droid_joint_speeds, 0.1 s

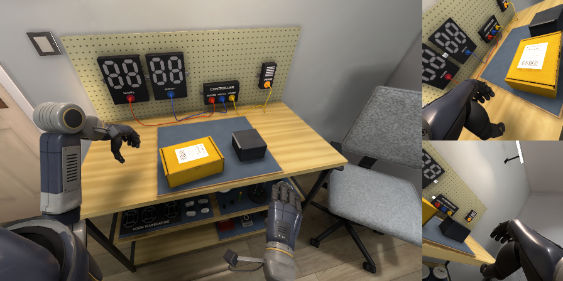R joints 52 40 -133 119 -67 -90 91, 431 -69 91, 85 -2 -53, 53 -1 85, 60, tips 15 9 125, 21 84 125, 4 84 125, -13 85 122, -28 87 109. L joints 67 49 -30 106 47 -107 -8, 436 421 143, 0 0 -100, -100 0 0, 60, tips 15 -10 124, 21 -85 125, 4 -84 125, -13 -85 122, -27 -87 109. Torso joints 491. Base. Head 17 41. Camera 113 26 561, 72 23 -65, 30 -95 0

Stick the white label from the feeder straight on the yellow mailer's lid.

done
